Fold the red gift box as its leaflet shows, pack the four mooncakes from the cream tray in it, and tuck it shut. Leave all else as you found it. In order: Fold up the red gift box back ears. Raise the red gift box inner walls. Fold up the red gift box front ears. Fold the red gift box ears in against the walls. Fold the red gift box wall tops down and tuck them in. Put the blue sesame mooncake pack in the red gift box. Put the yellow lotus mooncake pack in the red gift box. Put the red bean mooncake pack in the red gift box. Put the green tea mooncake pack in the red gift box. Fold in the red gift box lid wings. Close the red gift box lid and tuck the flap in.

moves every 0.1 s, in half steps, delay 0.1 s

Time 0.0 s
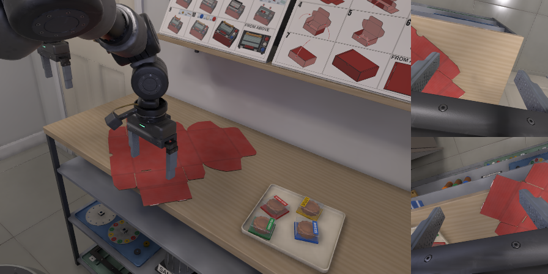C532 R476618399500600500423500564110e456517348 L389606487500600500423500563110e332501490

hold
R500496500 L500496500
R500484500e500486500 L500484500e500486500
R500470500e500470500 L498470500e500470500
R498456500e500458500 L498456500e498458500
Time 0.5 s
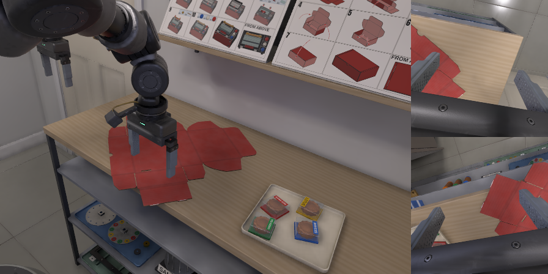C532 R476615399500600500423500564110e456516348 L389604487500600500423500563110e332500490

R498448500e496452499 L498448500e497454497
R500448500e498454500 L500450500e496454499
R500454500e500456500 L500454500e498456500
R500458500e500458500 L500458500e500458500
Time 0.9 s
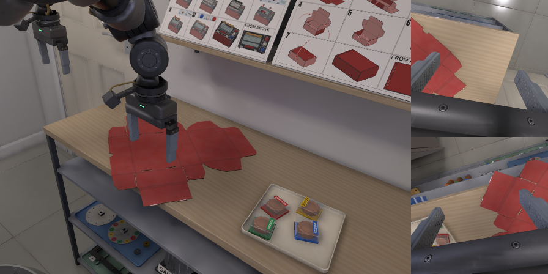C532 R476605399500600500423500564110e455507348 L389594487500600500423500563110e331491490

R500460500e500458500 L500460500e500458500
R498460500e502458500 L500460500e502458500
R498458500e502456500 L500458500e502456500
R500454500e500454500 L500454502e500454500
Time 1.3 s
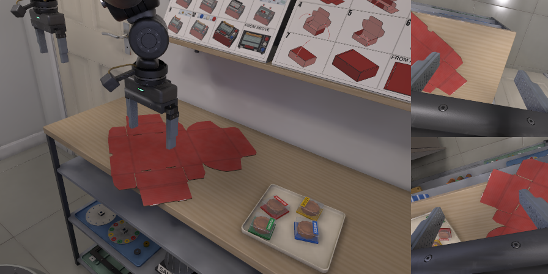C532 R476596399500600500423500564110e455498348 L389585487500600500423500563110e332482490

R500454500e500456500 L500454502e500456500
R500462500e502460500 L500462500e502460502
R500476502e505470503 L498476500e505470503
L498492500
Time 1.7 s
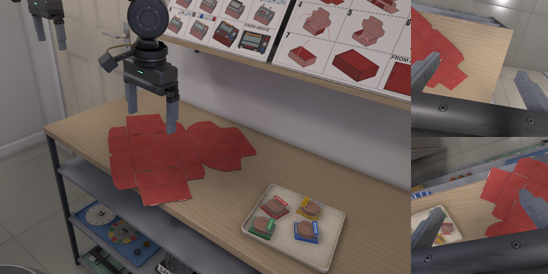C532 R476588399500600500423500564110e456489348 L389576487500600500423500563110e332472490

R500500500 L500500500
hold
hold
hold
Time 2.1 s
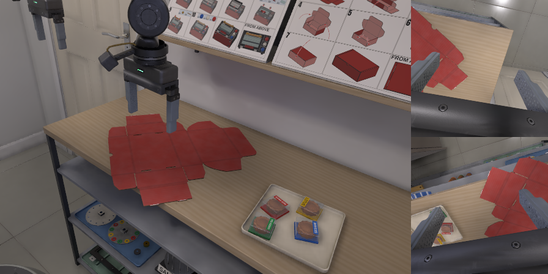C532 R476588399500600500423500564110e456487348 L389576487500600500423500563110e332471490

L492516517494470501460
L487534532487440501460
L482544541485428501460e482552594
L481546545485426501460e475568607
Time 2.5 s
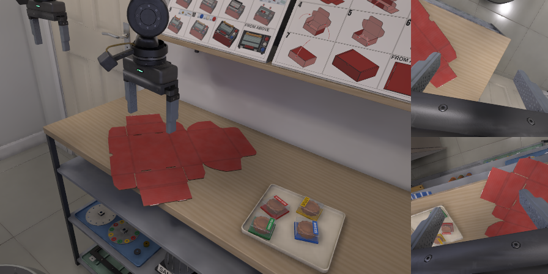C532 R476587399500600500423500564110e456487348 L387580491500600494408502540100e331474496

L480544543485426503460e471568598
R498498500 L481542539485426503466
L483542537487426501500
L483542537487428501500
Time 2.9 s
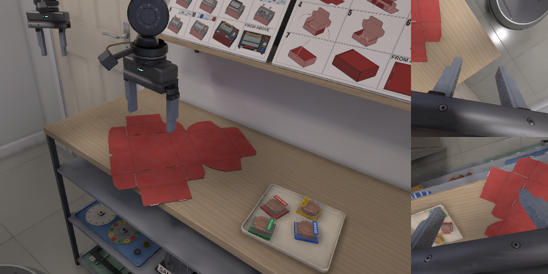C532 R476587399500600500423500564110e456487348 L383590500504599484401502486045e325487517

L483542539485428501500
L482542541485426501500
L484540542488428499500
L484540542491430496500
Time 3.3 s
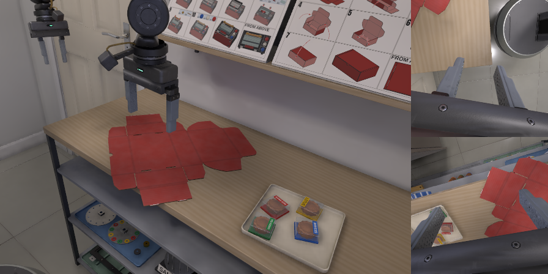C532 R476587399500600500423500564110e456487348 L380599508513597479422497438045e316499529

L485538538494434490500e440556546
L485536538496436489500e439556541
L486536542499438487500
L486536542499438487500
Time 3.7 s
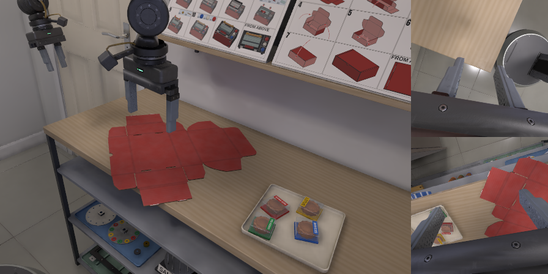C532 R476587399500600500423500564110e456487348 L377607517528595485460498408045e305510538

L487536538499438487500
L487534538496438489500
L487534540496438489500
L487534540499440487500e484532509
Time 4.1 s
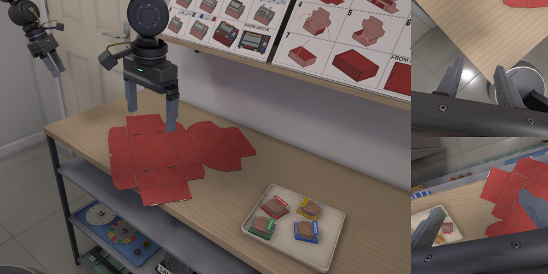C532 R476587399500600500423500564110e456487348 L374615525540592499505497400045e296519543

L486536542499438487500
L487536540499438487500
L487536540498440489500
L488532536498444489500
